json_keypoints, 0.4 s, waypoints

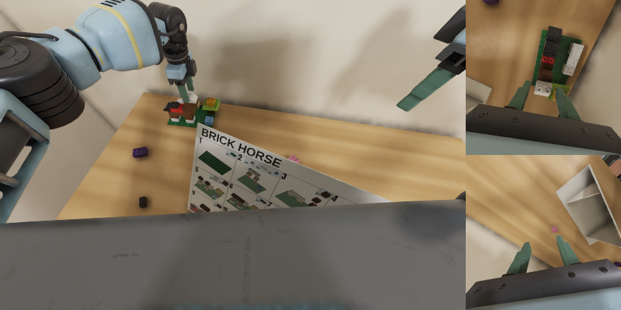R 399 -336 351, 0 0 -100, -59 81 0, 51. L 668 129 152, 0 -1 -100, 98 -19 0, 51. Base. Head -3 60. Camera 182 -4 549, 49 -3 -87, -5 -100 0
{"right": {"points": [398.3, -335.7, 471.0, 419.6, -364.3, 351.1, 378.2, -307.1, 350.9]}, "left": {"points": [668.0, 130.0, 272.0, 702.2, 122.3, 152.0, 632.9, 135.6, 152.1]}, "base": [0.0, 0.0, 0.000], "head": [-0.052, 1.052]}

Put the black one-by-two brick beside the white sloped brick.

{"right": {"points": [398.0, -335.6, 471.1, 419.3, -364.2, 351.3, 377.9, -307.0, 351.0]}, "left": {"points": [621.9, 150.6, 307.2, 656.8, 144.5, 187.2, 587.0, 154.6, 187.1]}, "base": [0.0, 0.2, 0.000]}
